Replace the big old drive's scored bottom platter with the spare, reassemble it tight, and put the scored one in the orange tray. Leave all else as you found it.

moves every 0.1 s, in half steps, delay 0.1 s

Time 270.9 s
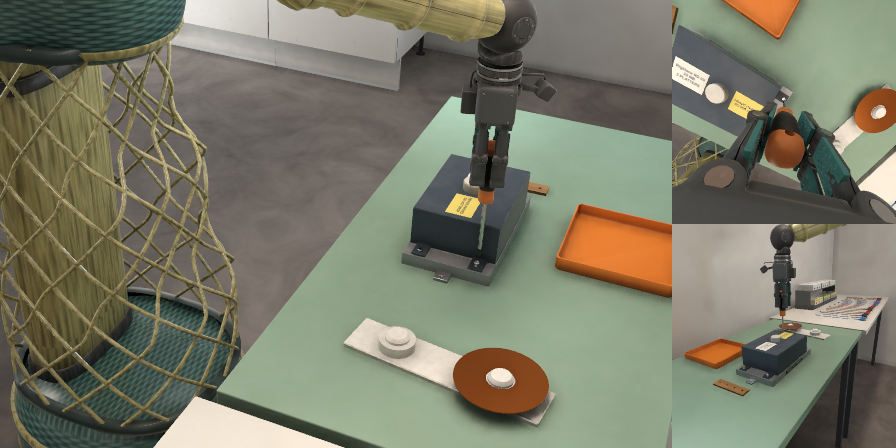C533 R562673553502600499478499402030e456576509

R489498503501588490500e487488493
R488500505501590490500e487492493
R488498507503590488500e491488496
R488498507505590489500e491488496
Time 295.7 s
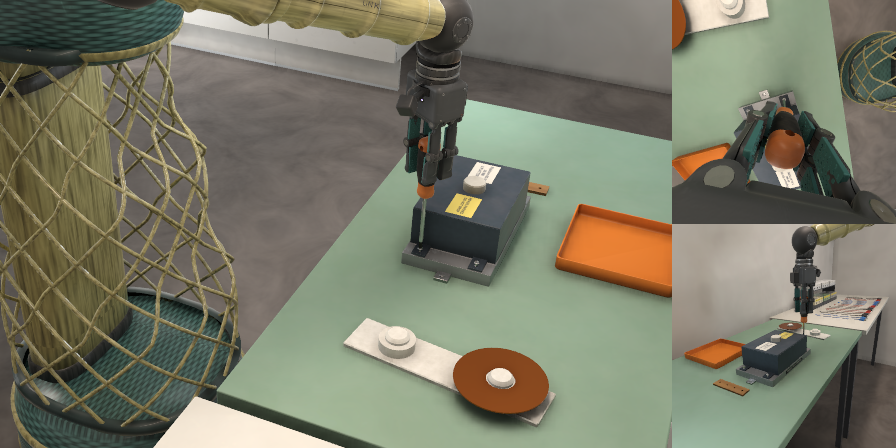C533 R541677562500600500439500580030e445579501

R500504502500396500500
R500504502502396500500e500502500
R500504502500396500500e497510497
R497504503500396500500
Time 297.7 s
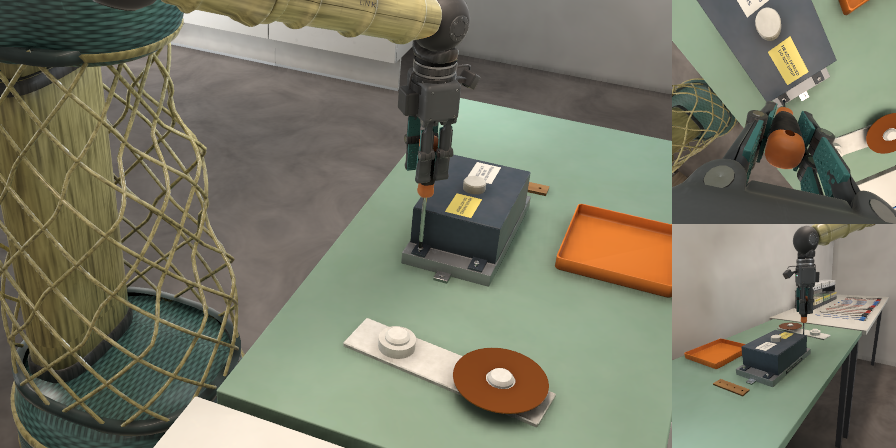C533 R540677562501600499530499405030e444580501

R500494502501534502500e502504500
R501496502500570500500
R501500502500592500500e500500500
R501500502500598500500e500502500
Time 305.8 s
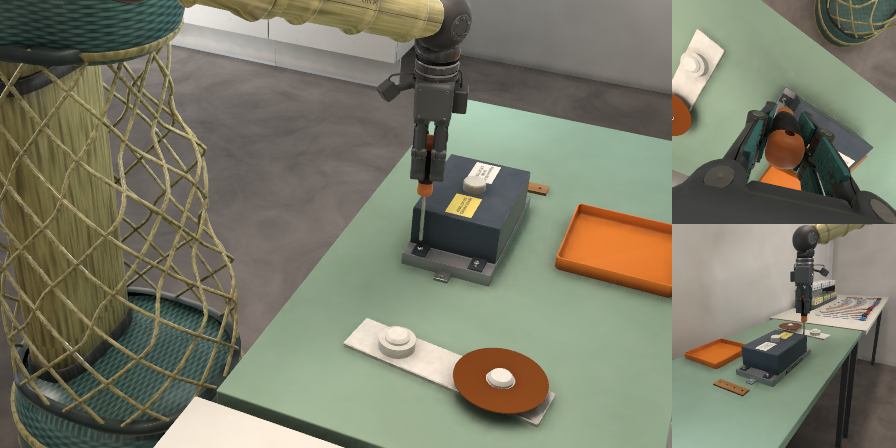C533 R541676562500600500525500597030e445577501

R500498502500600500500
R500498502500602500500e500498500
R498500501500596500500
R498504501500568500500
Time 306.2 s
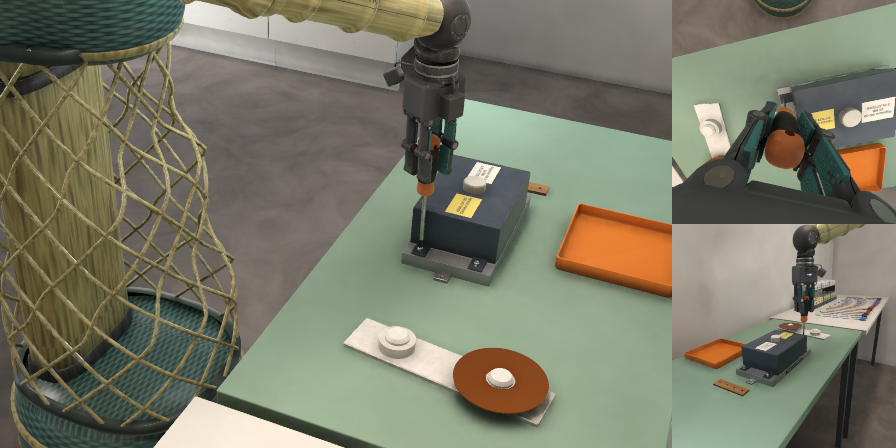C533 R541676562501600500585499553030e445577501

R500506502500534500500
R500506502500496500500e502510500
R500504500500464500500e497510497
R500504500502434500500
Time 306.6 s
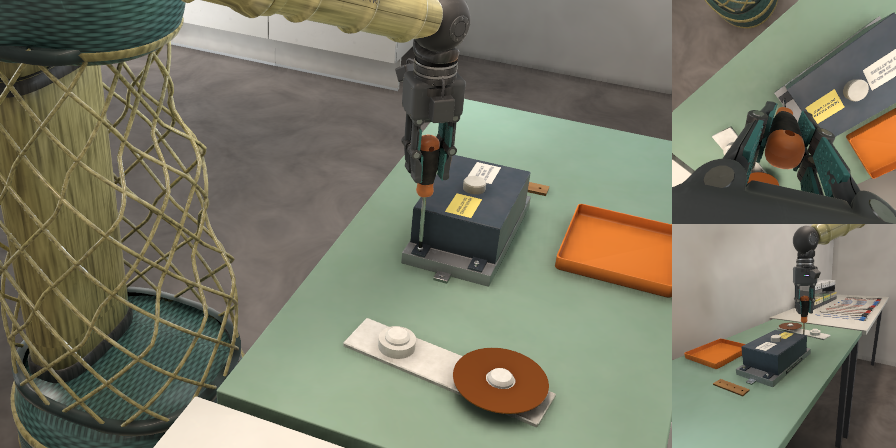C533 R540677562501600499596500526030e445577502

R502504500500412500500e502506500
R502504500500400500500
R502504500500400500500e502508500
R501504502500400500500
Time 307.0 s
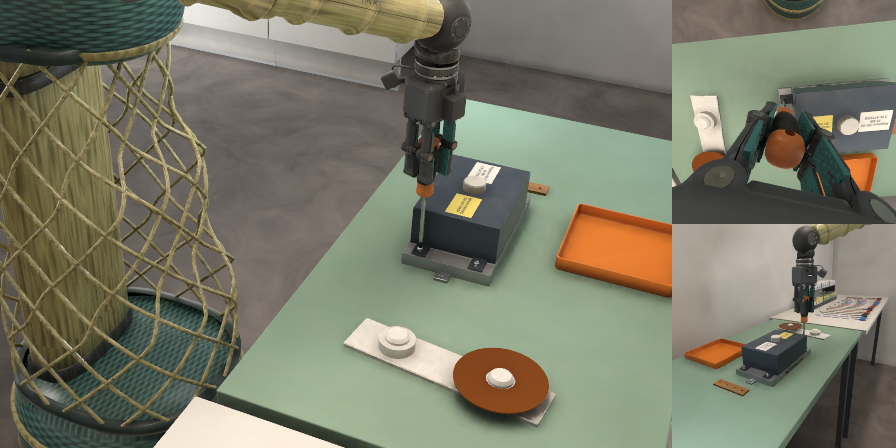C533 R540677562500600500565500576030e445577502

R500502502500398498500e500504500
R500502502500396498500e495506497
R501502502500396500500e497508497
R501502502500394500500
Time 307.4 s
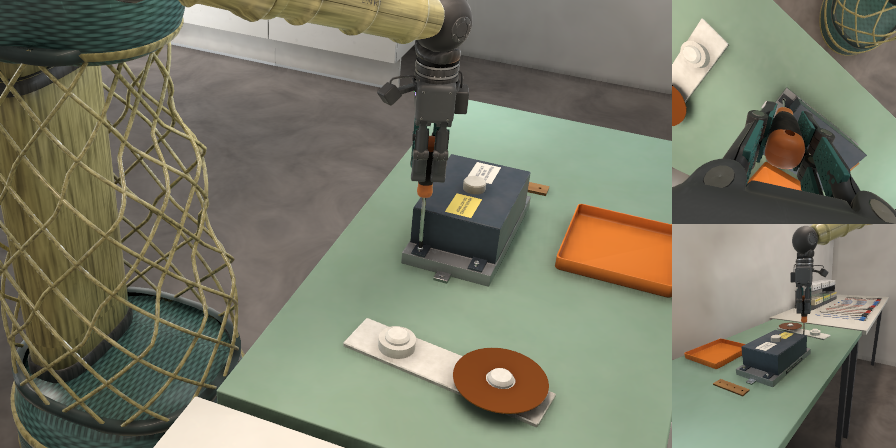C533 R541677562500600500496500600030e445578501

R501502502500394500500e502506500
R500502502500394498500
R500502502500396498500e500502500
R500502502500396500500e502508500
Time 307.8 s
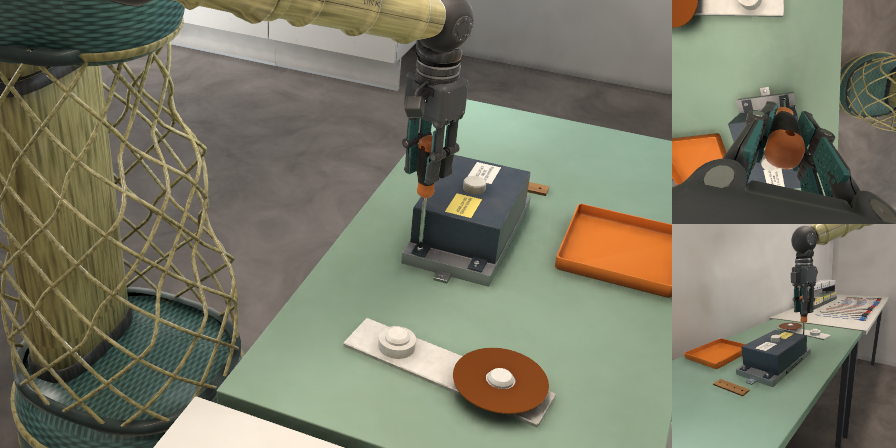C533 R541677562500600500426500567030e445578502

R499502504500396500500
R500502502500396500500e500502500
R498502501500396500500e500504500
R498502501500396500500e497508497
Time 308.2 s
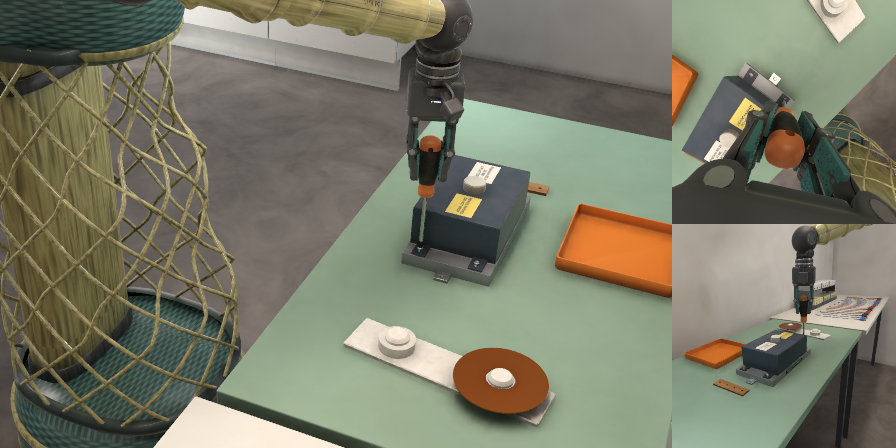C533 R541677562500600500400500495030e445578502

R498502501500396500500
R500502502500396500500e500502500
R500502502500396500500
R498502500500396500500e500506500
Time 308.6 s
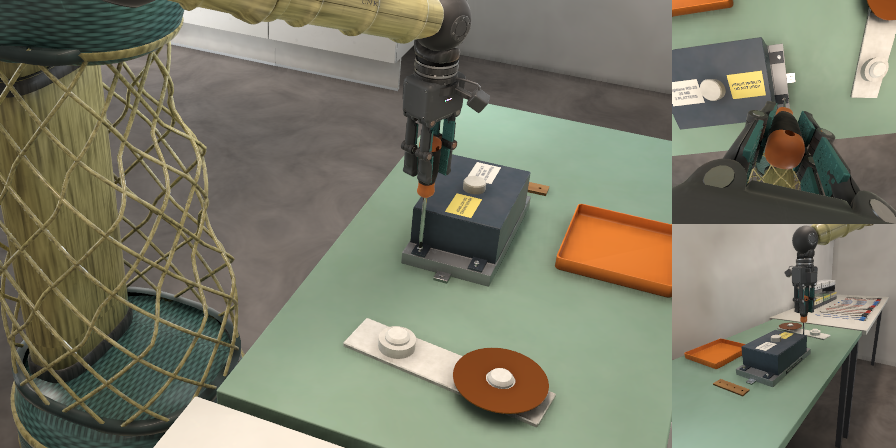C533 R540677563500600500433500426030e445579501

R498502500500398500500
R500502500500424500500e497508497
R500502500500466500500
hold
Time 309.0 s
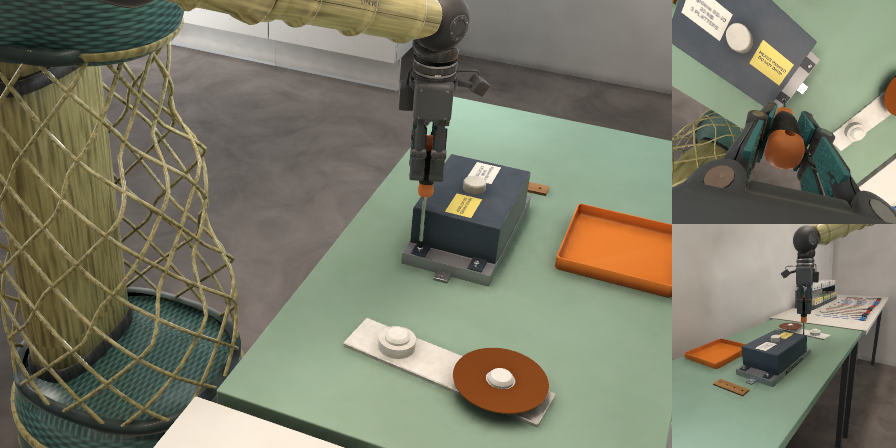C533 R540677563500600499497499400030e445579501

hold
R500500500
R500486500
R498468500501508502500
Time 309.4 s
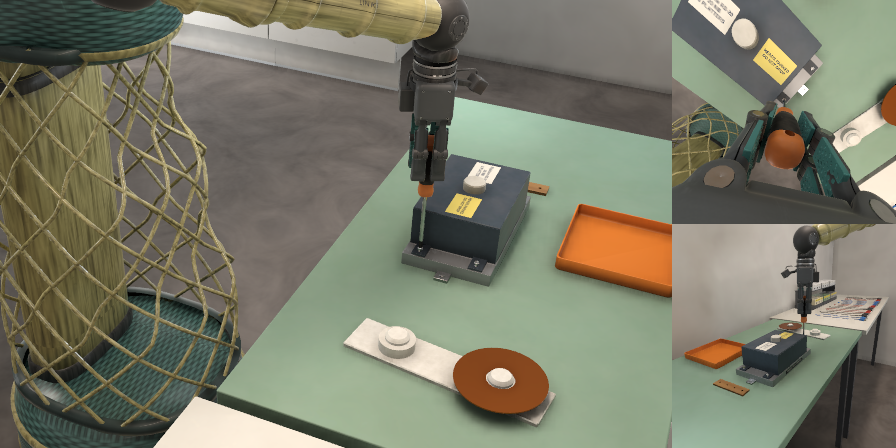C533 R540676562500600500501500400030e444580501

R488460499507534506500
R476466496512564509500e474494487
R466484496519586515500e456510477
R455506497530598520500e445524472
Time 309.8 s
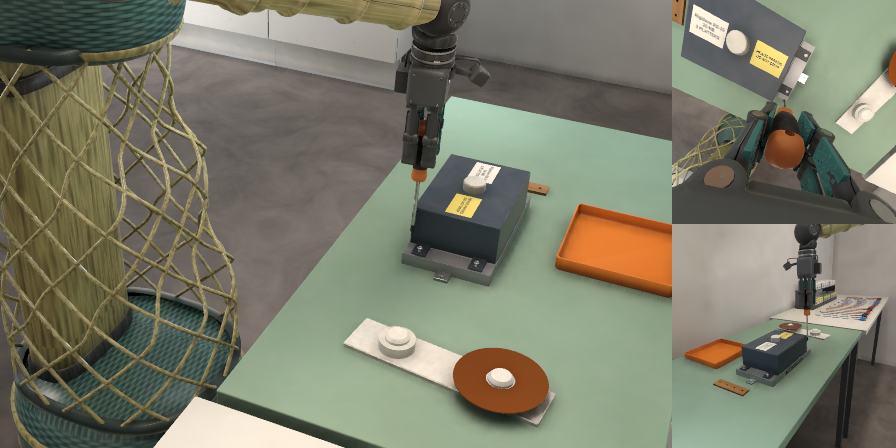C533 R536669562497600507467505406030e441577499

R452526500537600526500e439536470
R454538503540594531500e434552469
R460552504541586535500
R466560506541576535500
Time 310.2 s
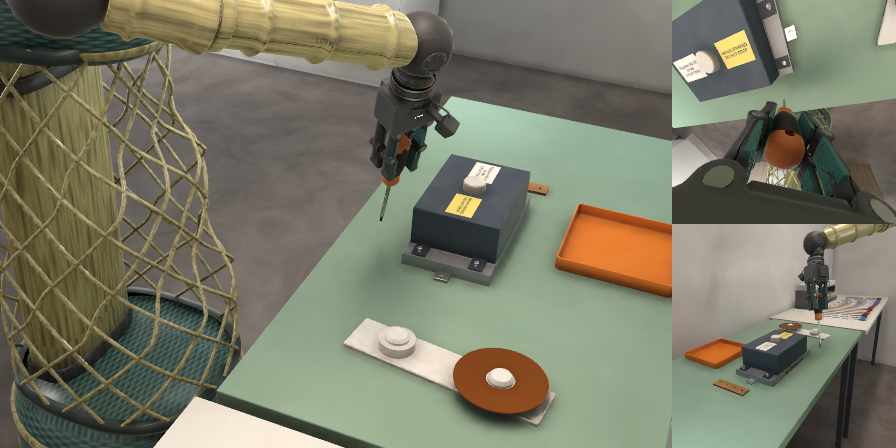C533 R527675562492592538412511454030e428585493

R476562504530552528500
R487552501516530517500
R495542503506512508500e494528499
R497532503
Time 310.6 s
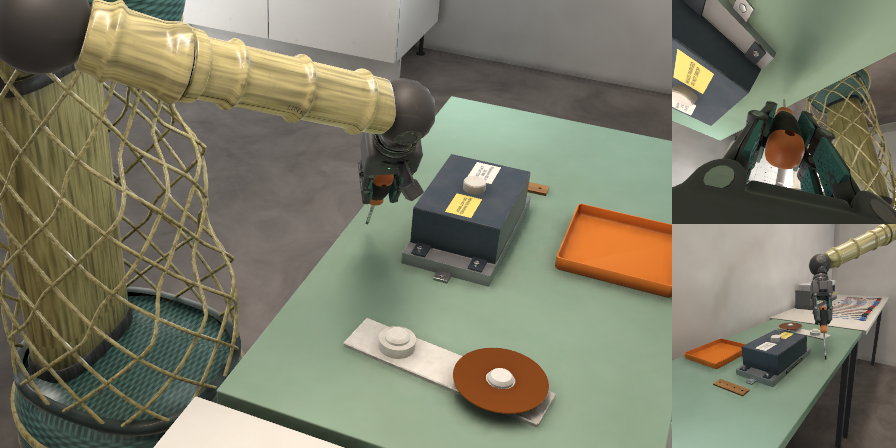C533 R522688562493582557401500488030e422594491

R499516504500500500500
R502502500
hold
hold
R500500502
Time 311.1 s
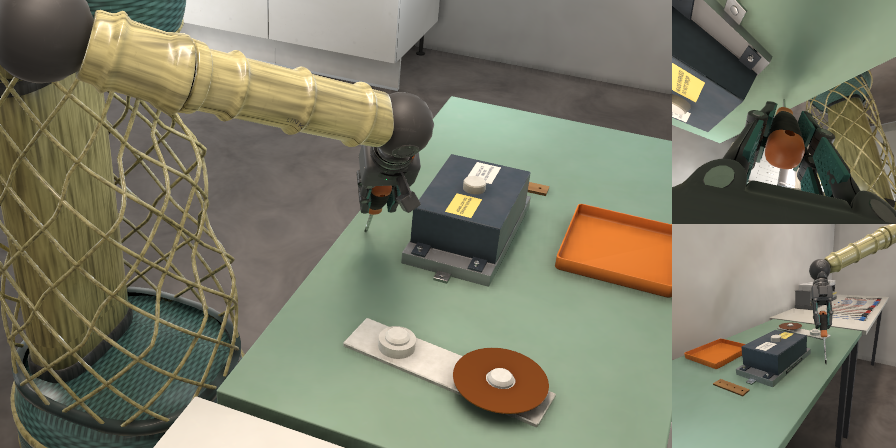C533 R522691563493582557401500489030e422597491

hold
hold
R501500502
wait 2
R500498502
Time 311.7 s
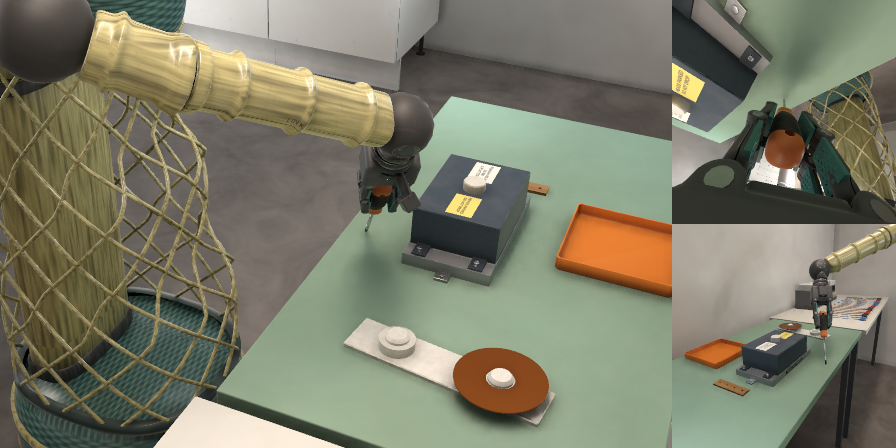C533 R522691563493582557401499489030e422597491

hold
R500500500500500500505
hold
R500506492494500499500
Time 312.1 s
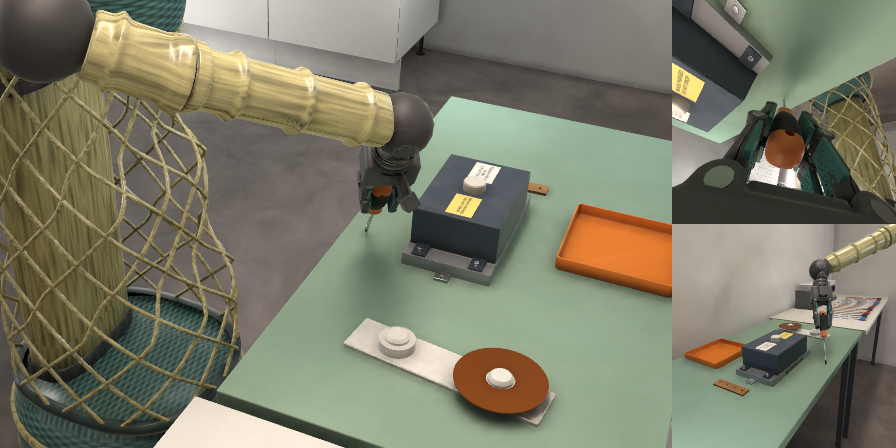C533 R522691563493582557401500489030e422597491

R502516478484500498500
R504524470478500497500
R504530470476500498500
R503532474476500498500
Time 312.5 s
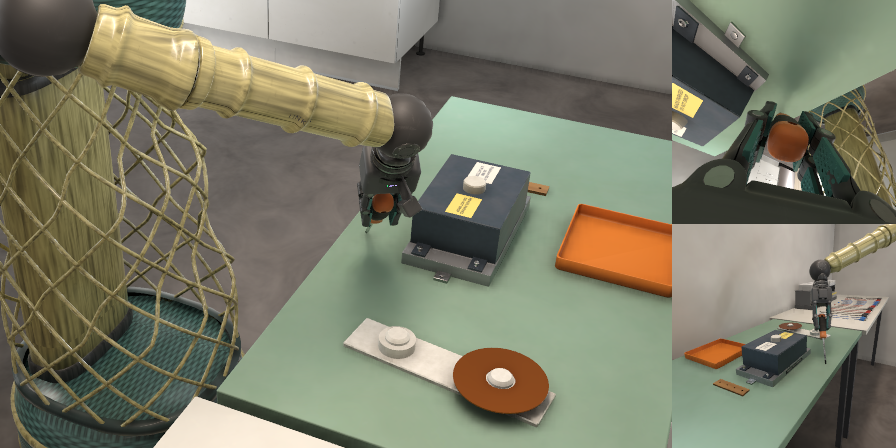C533 R522695558495588548401500489031e423595491

R504532474476500498500e515496506
R504534476476500496500e517496506
R502536478476500496500e519492507
R501538482476500498500
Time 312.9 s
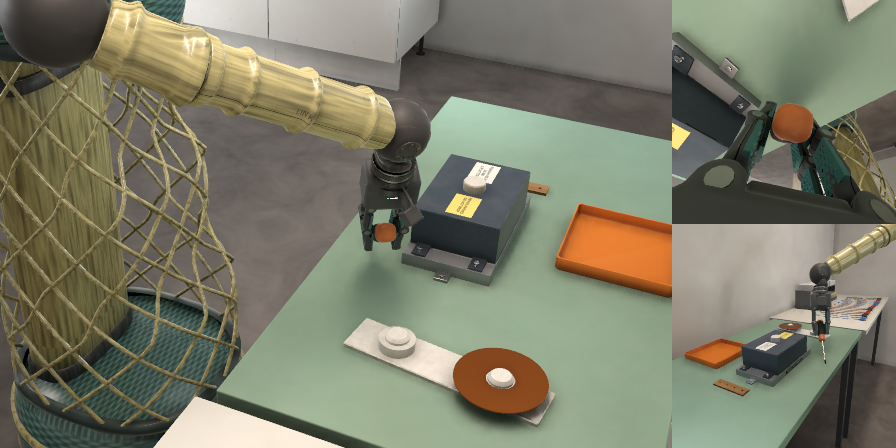C533 R523703552496595532401500489031e426593492

R504536484476500498500
R503538488476500496500
R501538488476500496500
R501538490476500498500
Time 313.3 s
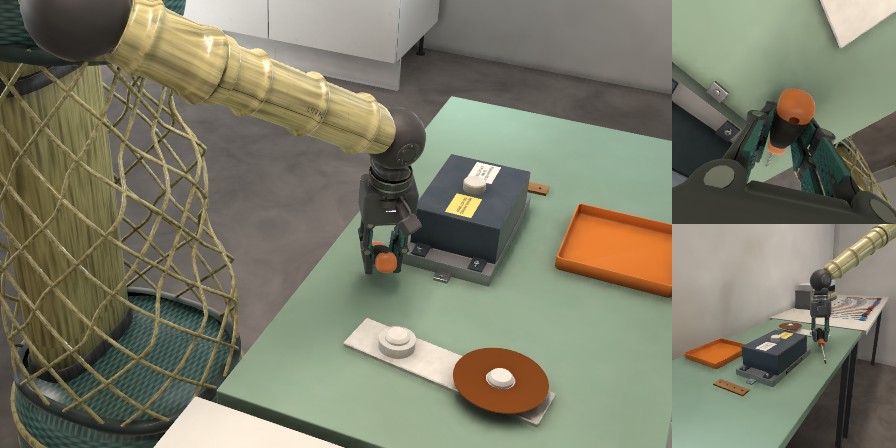C533 R524711548498599515401500489031e432592494

R501538494476500498500
R500530498482500498500
R500514500490500498500e507512504
R500502502496500499521e500508500
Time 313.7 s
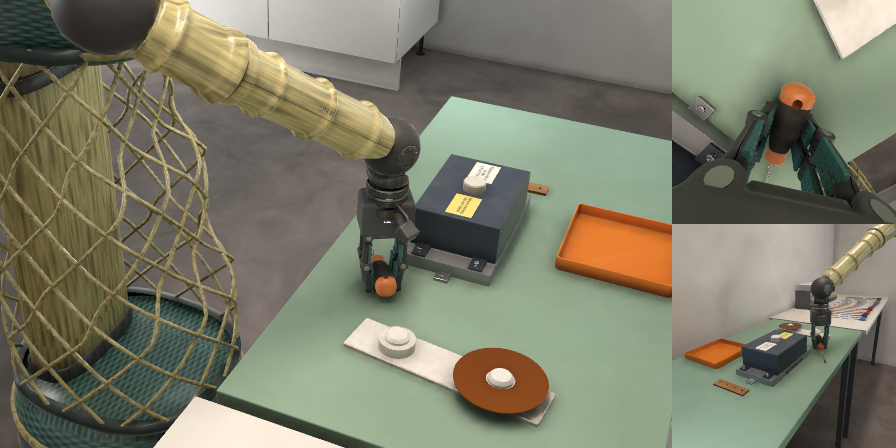C533 R524719547500600501401500489031e438591497

Re500502500
hold
hold
hold
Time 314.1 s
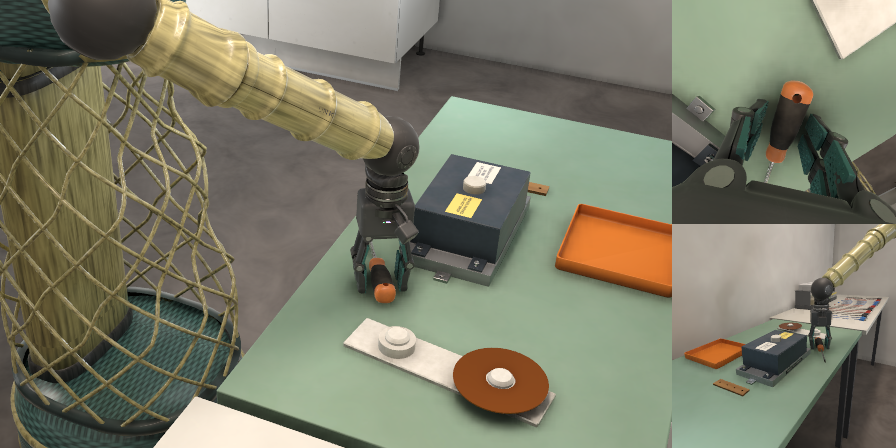C533 R524719547500600500401500489052e438592497

hold
R500500500
hold
hold
R500478502
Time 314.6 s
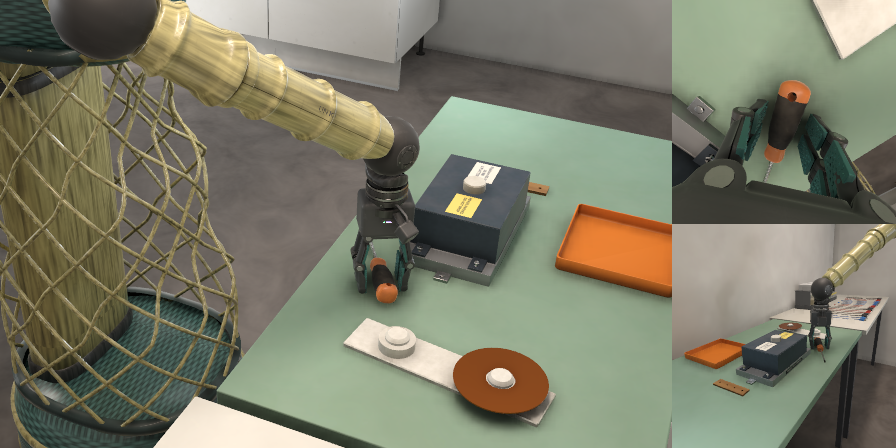C533 R524719547500600500401500489052e438592497

R500456502500504500496
R501448502500526500500e484476492
R503456503499550498496e484484492
R507470506499570498500e491492496
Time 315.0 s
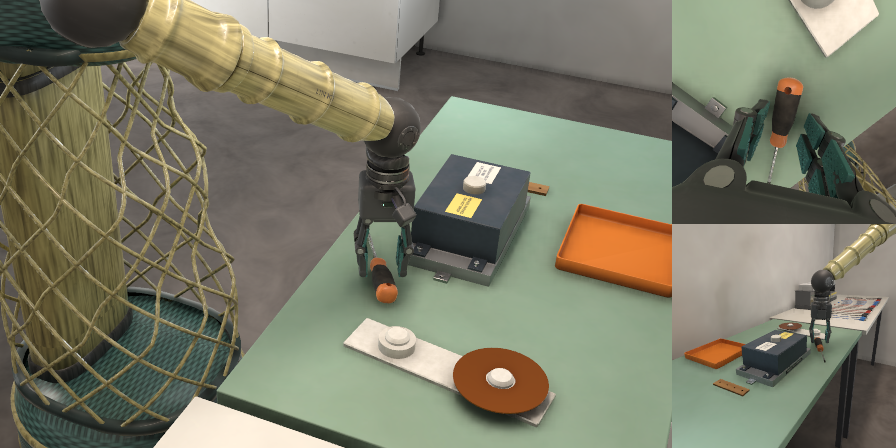C533 R524710547500600500400500502046e436589496

R509486506501586496497e500498500
R510494509501592496500e500506500
R510494509501594496500e502506500
R510496509501594496500e504508501
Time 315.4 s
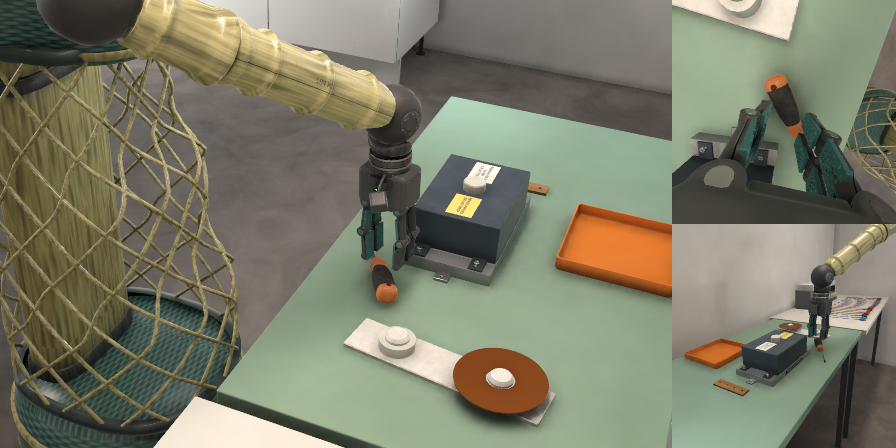C533 R526707549503600499421503562042e435588496

R513492507501594494495e506506500
R512496509501594494500e506508501
R514496512503596495497
R514496512503596495500
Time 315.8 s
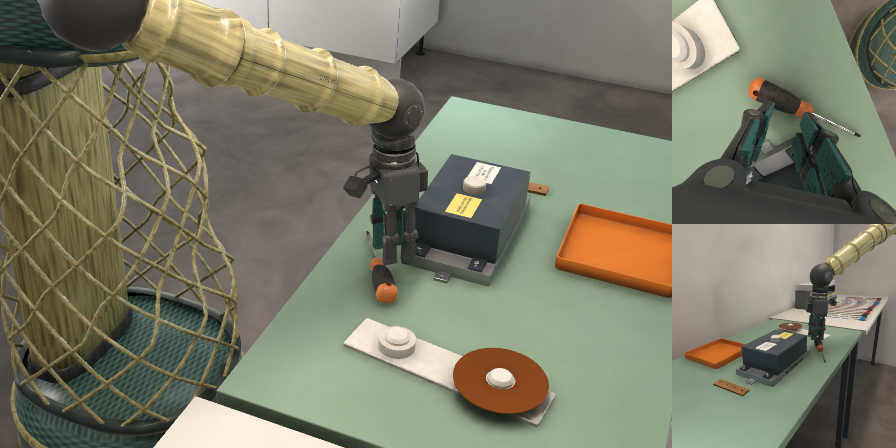C533 R529706550505600497481504598034e436590496

R516494510505596495496
R516498510505598495500
R515498512505598495495
R517500513507600498500
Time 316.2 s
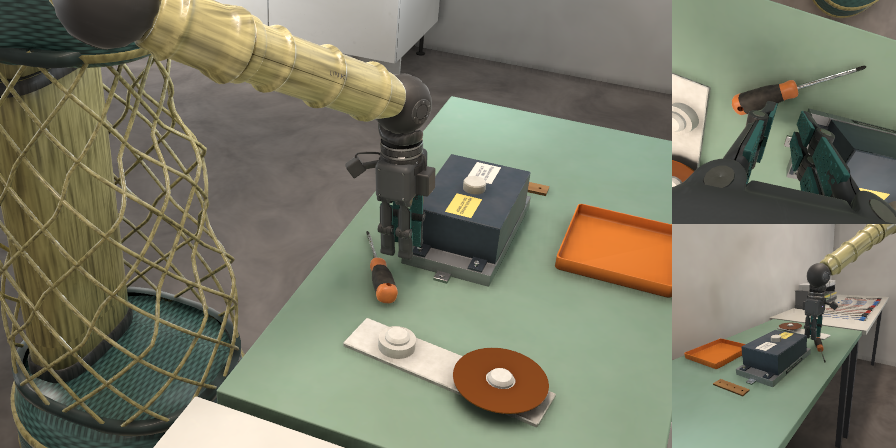C533 R532705553506600496553500585027e439589498

R519502515509602498500
R519506515508602500500
R518508517508602502500e498564501
R516510517507598504500e494574500
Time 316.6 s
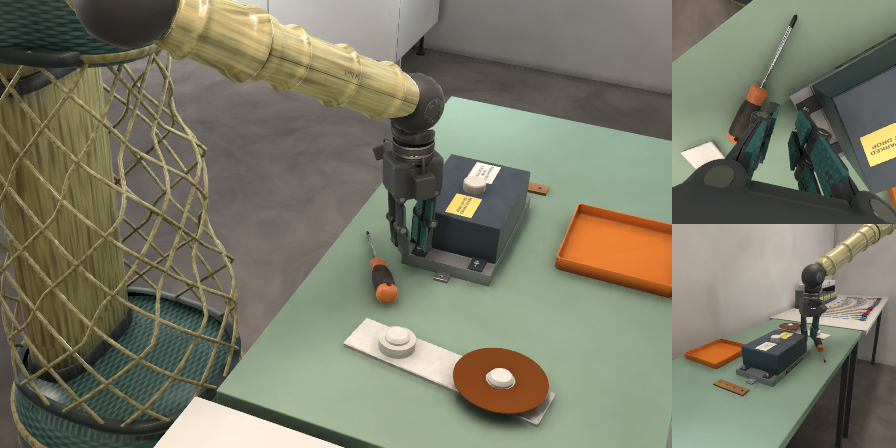C533 R536706556504600497597497525024e444590500

R510514511505592503500e503540505
R510508511504570501500e509516506
R506506510501546502500e505508503
R503502505501524502500
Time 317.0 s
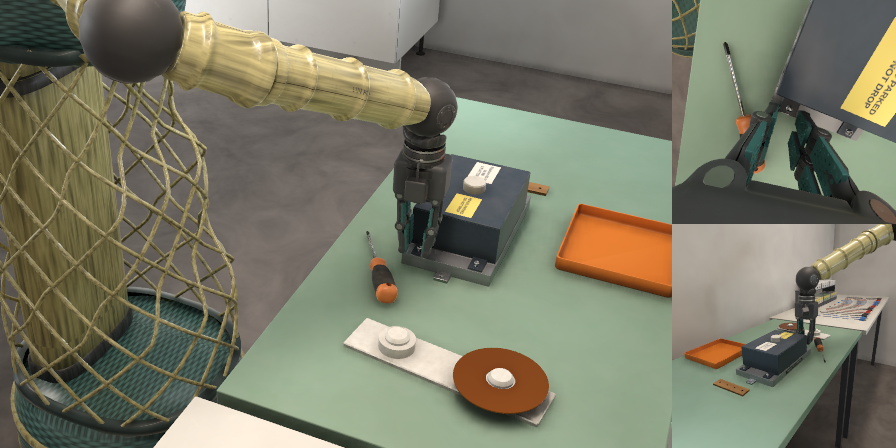C533 R539708558501600500594499465024e444601501

hold
hold
hold
R499506504500498498495
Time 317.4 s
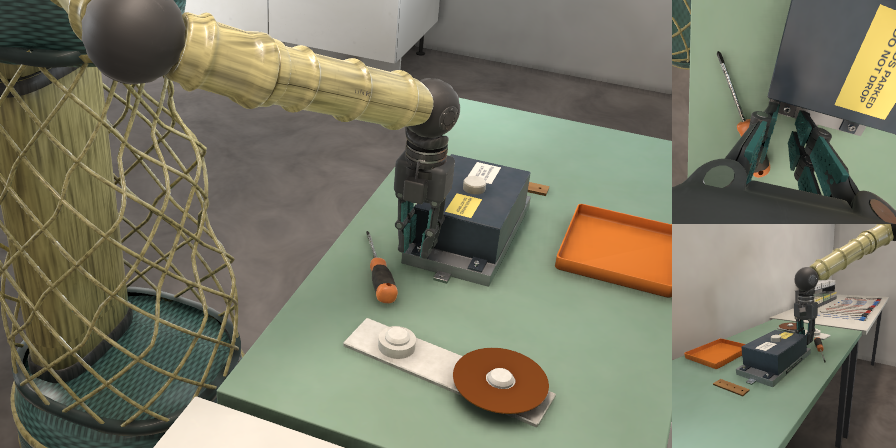C533 R539709558500600500591500459024e445601502

R499514504
R500518502
R500516500
hold
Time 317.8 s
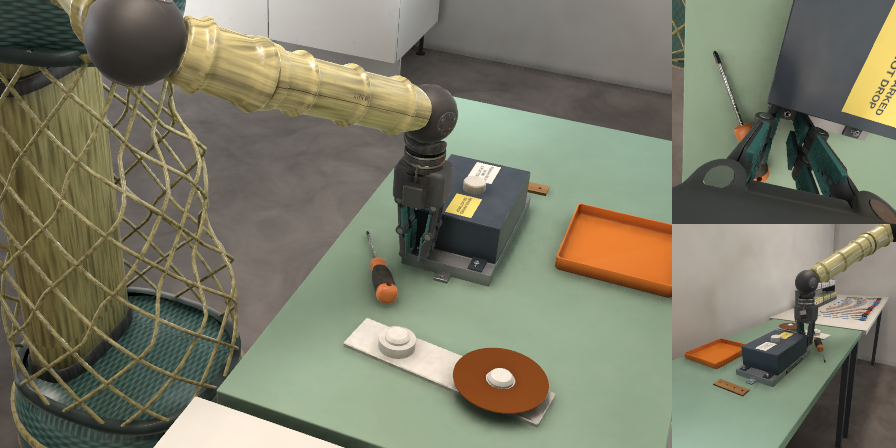C533 R539712559501600500591500459019e445602502

R500502502
R500500502498500500480
hold
hold
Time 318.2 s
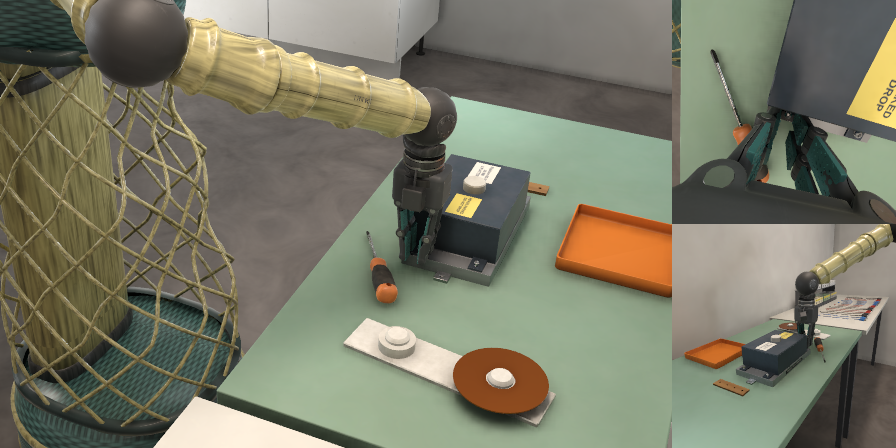C533 R539713559501600500591499460010e446603502

hold
R500498502
R500496502
R500492502
hold
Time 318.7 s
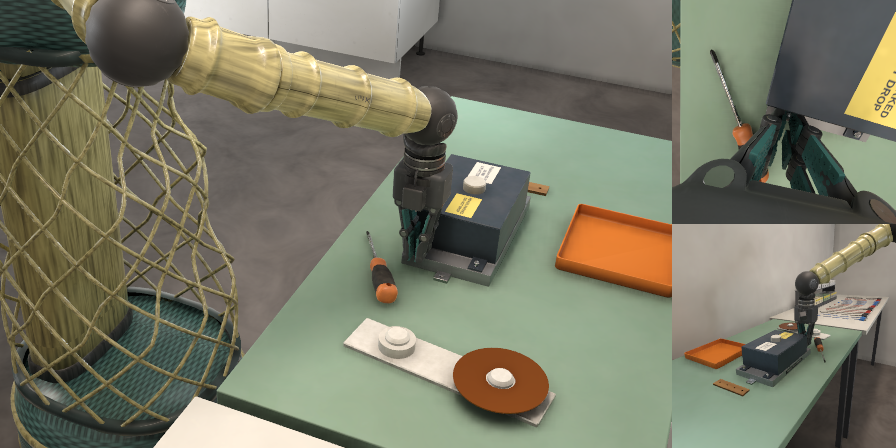C533 R539712559501600499591499459007e446603502

hold
hold
hold
hold
R500484500500498500500
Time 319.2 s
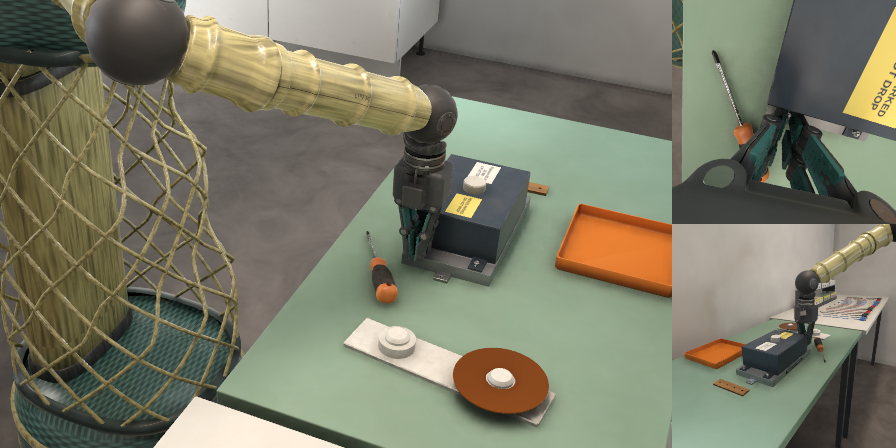C533 R539712559501600500591499459007e446602502

R500468498500494500500e489490493
R502454492500472500500e486480490
R503448488500448500500e488472491
R508444494500426500500e495466495
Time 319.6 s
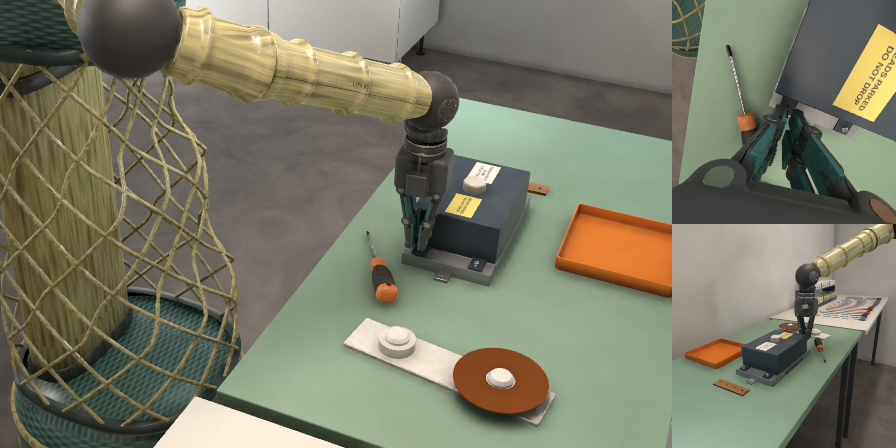C533 R539704558501600500597499474007e444600501

R512448503500410502500e506472501
R517454513498402501500e516476508
R521462522500400500500e522480512
R525466531500398500500e527480515
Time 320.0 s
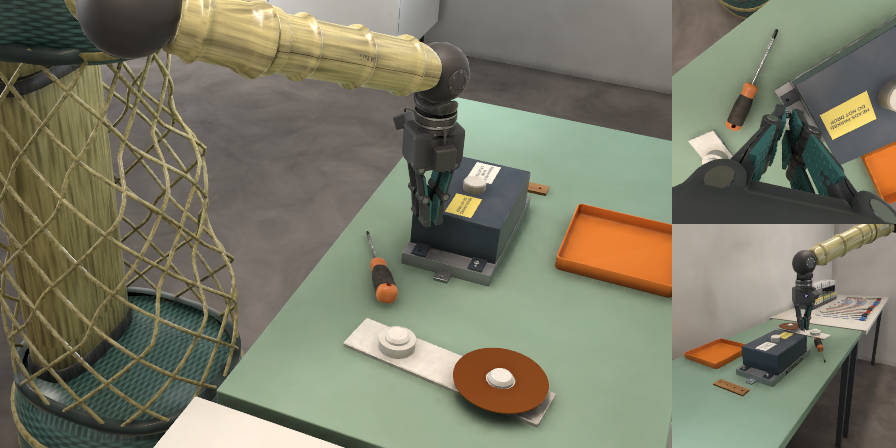C533 R542693559500600500591500540007e445593501

R527470540500398500500e532482519
R529472547500396500500e539484524
R530476551498394500500e541490525
R535480558500394500500e546494530
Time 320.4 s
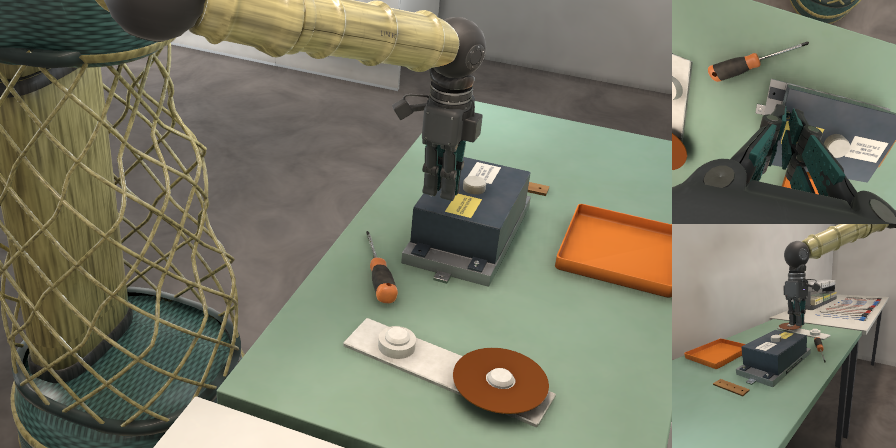C533 R548687567500600501536499593007e452590505

R534486562500396500500e549498535
R535490567500396498500e548498537
R536492569500394498500e552500540
R535496573500394500500e554504547
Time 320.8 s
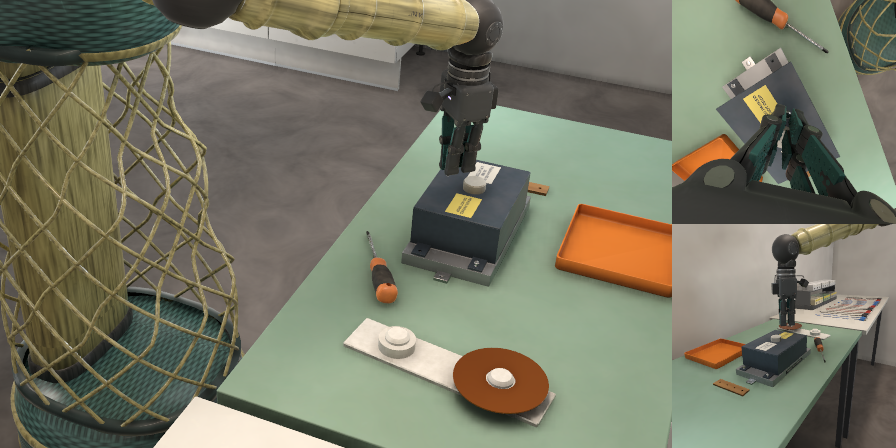C533 R556684581500600501459499591007e462589512

R535500575498394500500e558504550
R535506575499396498500e553506553
R535512575500396498500e551510552
R533516574500396500500e548516555
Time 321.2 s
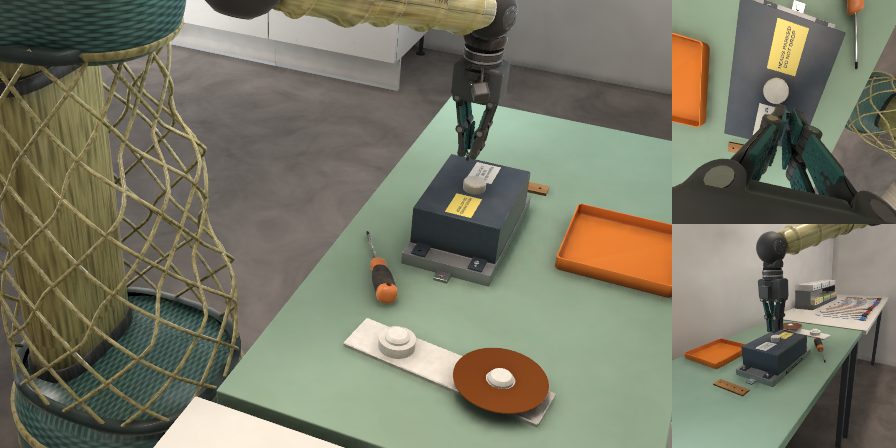C533 R564685597499600500406499534007e474590523

R533522572500396500500e546524555
R532526570500398498500e542518554
R526538568500398498500e538530553
R527536563500398498500e534526552
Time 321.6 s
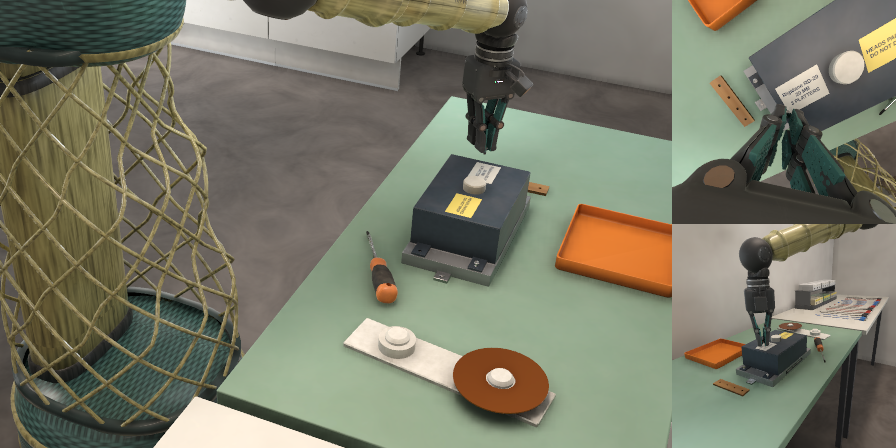C533 R571690613499600499410499457007e485594536

R520548559500400500500e534532554
R520554552500400500500e528534551
R515560545500402498500e524538545
R513564536500406498500e517538539
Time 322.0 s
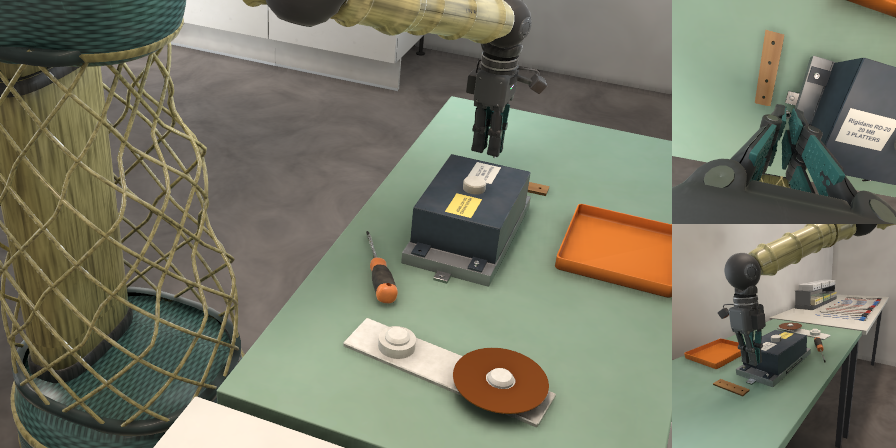C533 R576701625499600499464499407007e493601548

R509560529500416498500e515536537
R505548522500436500500e510526527
R503530513500456498500e506520516
R500514506500478498500
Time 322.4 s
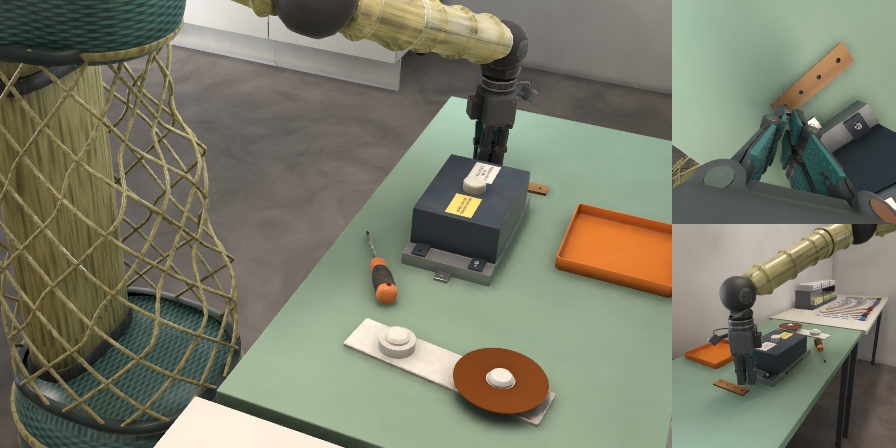C533 R578713631500600499519499402007e496608556

R500504502500494500500
hold
hold
hold
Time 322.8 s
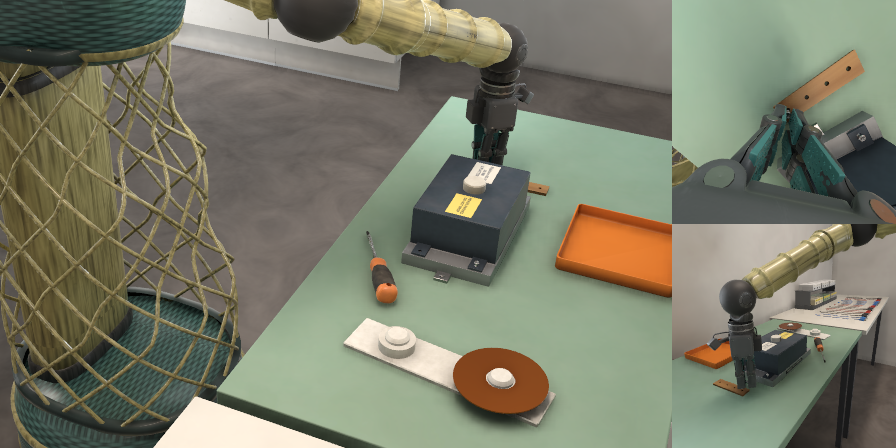C533 R578714631500600499525499403007e496610557

hold
R500498498
R500498498
hold
hold
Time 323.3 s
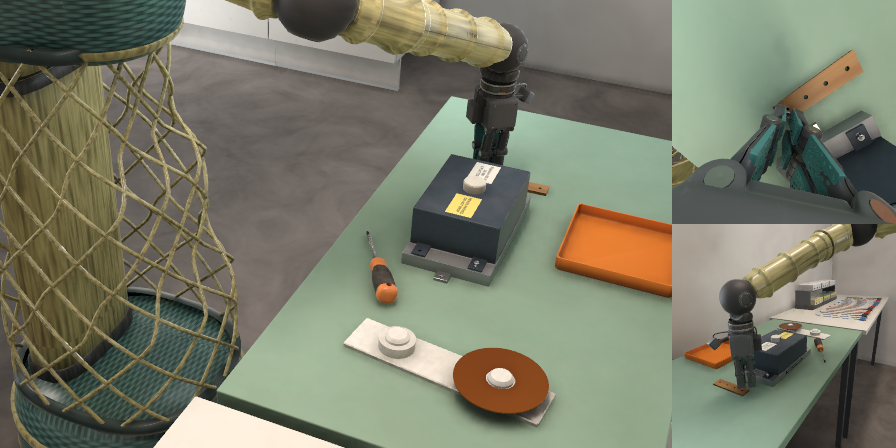C533 R578714631500600499525499403007e496609557

R500502500
R500506500502500500500
R500510500
R500510500
R500510500
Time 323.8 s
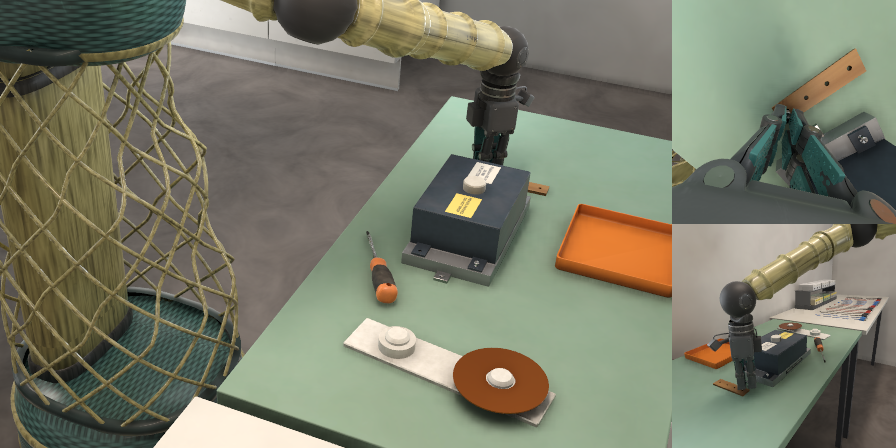C533 R578716631500600500525500403007e496610557

R500510500
R500508500
R500504500
hold
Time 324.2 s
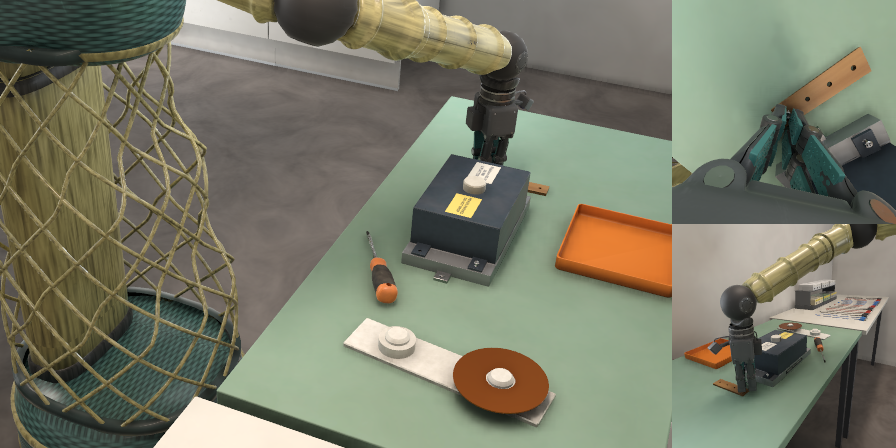C533 R578717631500600500525500403007e496611557

hold
R500502500500500500514
hold
hold
hold
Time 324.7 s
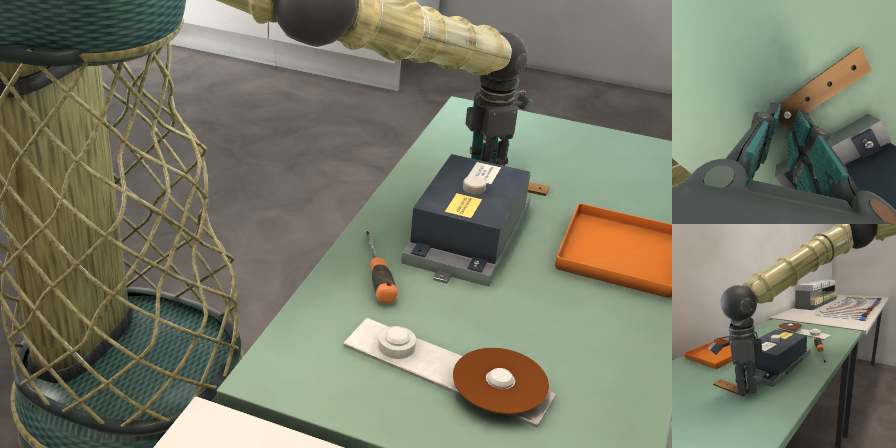C533 R578718631500600500525500403022e496611557

R500488502
R500466502e498486491
R500446494499518498500e495472480
R500434484499548498500e492458473
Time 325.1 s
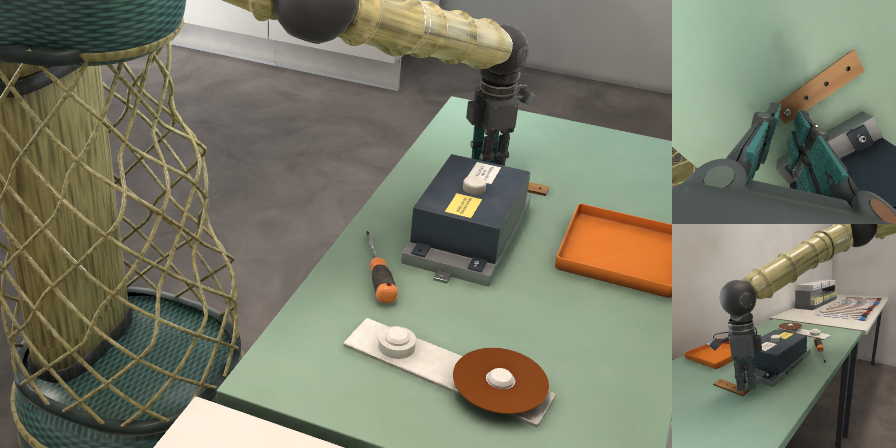C533 R578713631500600500523500403022e496610556

R499432471499574498500e489456468
R497436462499590498500e486458466
R493446455499598496500e481462460
R492452450499602496500e476468457
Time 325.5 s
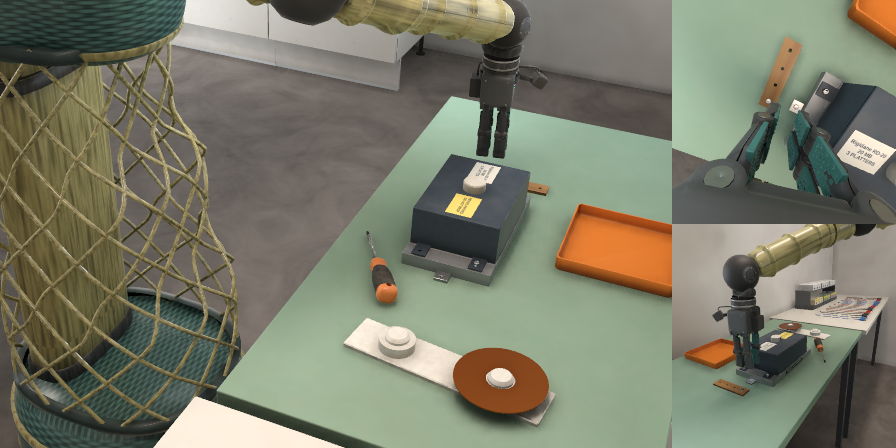C533 R578699624503600498466499406022e494601549

R489458446499602496500e475474459
R490460442500604494500e472476456
R487468439501606494500e470478455
R483474436503604495500e468478455
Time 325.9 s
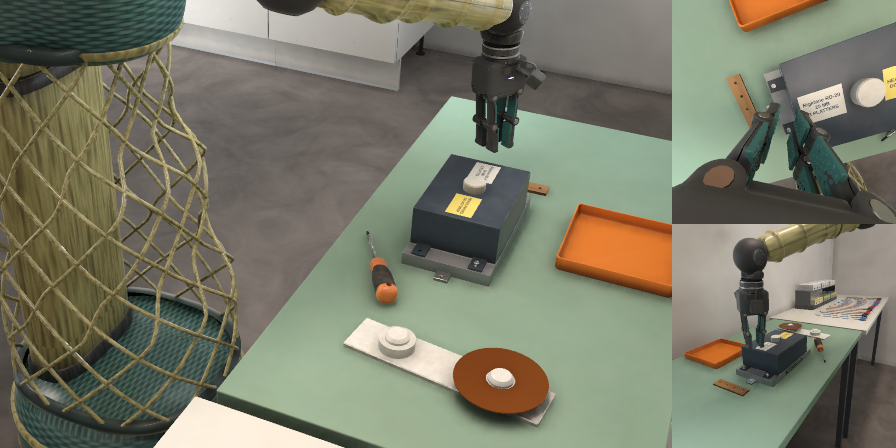C533 R575690612505600495410502457022e488594540

R485472428501606494500e464478454
R479480427501606494500e462488453
R480482425504608493500e457490450
R476490424504608493500e453498449
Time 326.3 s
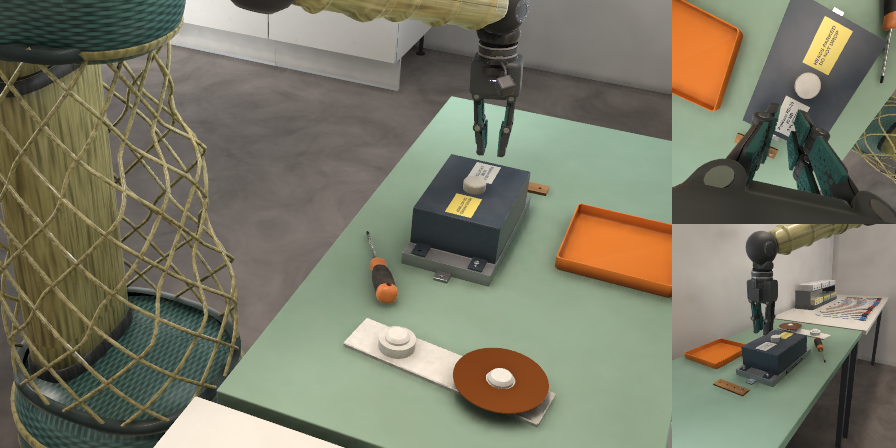C533 R571685596505600493407507536022e480590530

R478490418504610493500e453496451
R476498417504612493500e456498456
R476502416504612493500e450502454
R477506414504612493500e449508456
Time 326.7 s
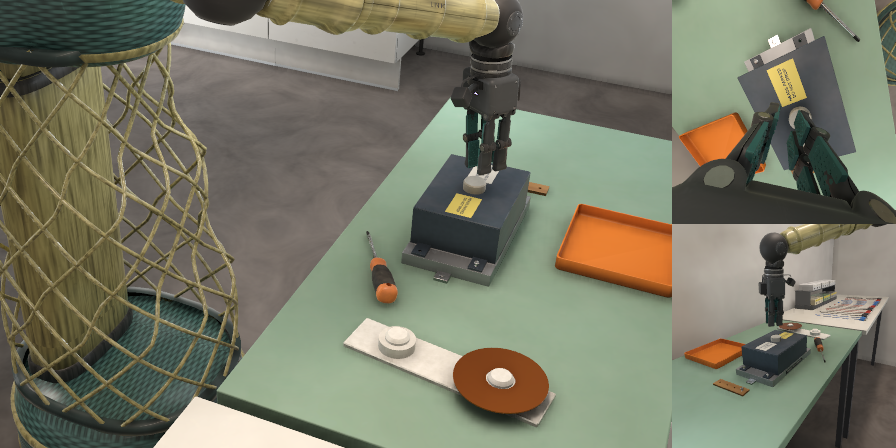C533 R566683578505600492465510593022e470590519

R474514415506612493503e454514462
R476520417506614493500e452516463
R478530422506614493500e456522468
R481536429505614495500e461524474
